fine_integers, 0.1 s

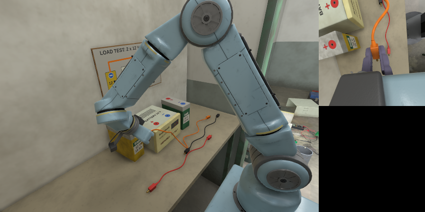R 453 133 217, 4 -58 -82, -100 -1 -4, 15. Base. Camera 66 428 576, 63 -64 -44, -73 -68 -6
45303,13282,21683,18786,-18905,6413,1461,0,0,0

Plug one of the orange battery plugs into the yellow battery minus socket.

49137,11421,24322,18541,-18144,7180,0,-5,1,0
